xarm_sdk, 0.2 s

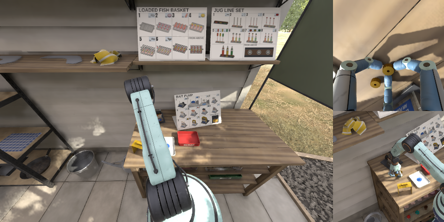R 116 -522 0, 0 1 -100, 29 -96 -1, 29, tips 0 -23 132, 19 10 132, -20 11 133. Base. Head -90 38. Camera -26 123 718, 0 -79 -61, -100 0 0
arm.set_servo_cartesian([115.9, -522.4, 0.1, -179.7, -0.1, 16.7])
arm.set_gripper_position(171)
arm.move_thumb(0.0, -23.5, 132.4)
arm.move_index(18.7, 9.9, 131.6)
arm.move_middle(-19.6, 10.5, 132.5)
base.move(0.0, 0.0, 0.0)
head.move(-89.8, 37.5)

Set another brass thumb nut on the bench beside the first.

arm.set_servo_cartesian([115.3, -522.8, 32.3, -179.8, -0.2, 16.7])
arm.set_gripper_position(473)
arm.move_thumb(0.0, -50.7, 144.0)
arm.move_index(43.8, 24.7, 145.8)
arm.move_middle(-49.8, 28.4, 146.3)
base.move(-0.1, 0.1, 0.0)
